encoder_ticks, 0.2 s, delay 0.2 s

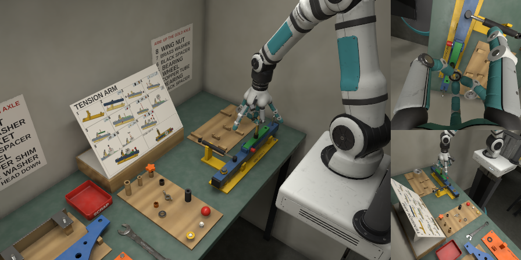R joints 24 19 125 1 36 12, 446 -171 197, 0 1 -100, 80 -60 0, 22, tips 0 -21 132, 91 -30 145, 10 14 132, -11 15 132, -100 -32 140. Torso joints 834. Base. Camera -17 802 953, 49 -62 -61, -78 -63 2
2325,2269,3471,2059,2452,2180,22,0,-21,132,91,-30,145,10,14,132,-11,15,132,-100,-32,140,834,0,0,2048

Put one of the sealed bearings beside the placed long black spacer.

2374,2273,3441,2048,2479,2150,7,0,-12,126,91,-30,145,7,6,126,-7,8,128,-101,-32,140,834,0,0,2048
